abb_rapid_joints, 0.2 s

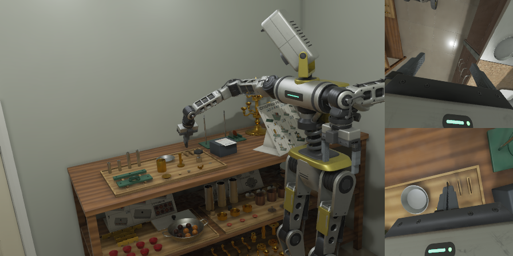R joints 45 83 -66 78 -119 69 94, 364 -653 97, 1 -44 -90, -100 -1 0, 1. L joints 33 114 -30 118 110 -85 15, 287 442 298, 0 0 -100, 0 100 0, 110. Torso joints 487. Base. Camera 1118 1277 774, -37 -89 -28, -91 41 -9
T_ROB_R: MoveAbsJ [45.3,82.6,-65.7,77.9,-119.1,68.6,93.9], vmax, fine, tool0;
T_ROB_R: g_MoveTo 1.3;
T_ROB_L: MoveAbsJ [32.8,114.2,-29.9,118.4,110.2,-85.0,14.8], vmax, fine, tool0;
T_ROB_L: g_MoveTo 110.0;
Set_torso [487.3];
Set_base [0.0,0.0,0.0];

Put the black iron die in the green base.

T_ROB_R: MoveAbsJ [40.8,90.3,-68.4,86.6,-124.2,64.2,102.0], vmax, fine, tool0;
T_ROB_R: g_MoveTo 0.3;
Set_base [0.2,0.0,0.0];
